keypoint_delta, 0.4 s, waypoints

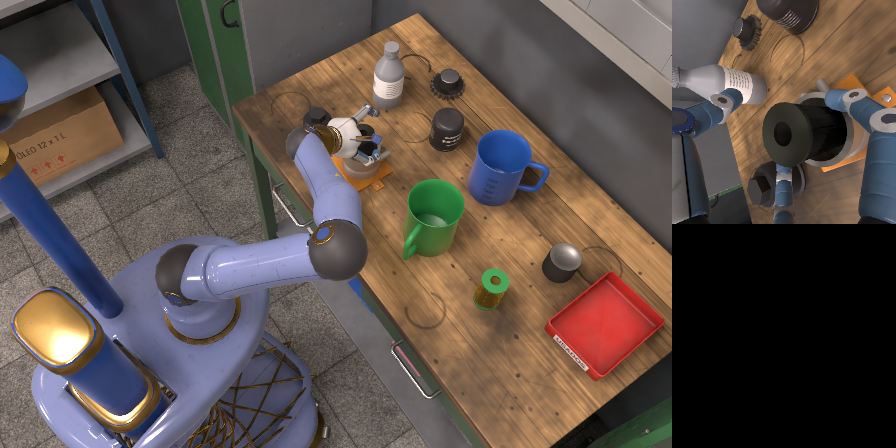R 63 1174 908, 51 62 59, -40 78 -47, 86, tips 0 -51 147, 44 26 146, -44 26 146. Base. Camera 2178, 0 87 49, 100 0 0

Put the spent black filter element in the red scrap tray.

R499494500491518490509481512t500513500i488493500m511493500 B500500500
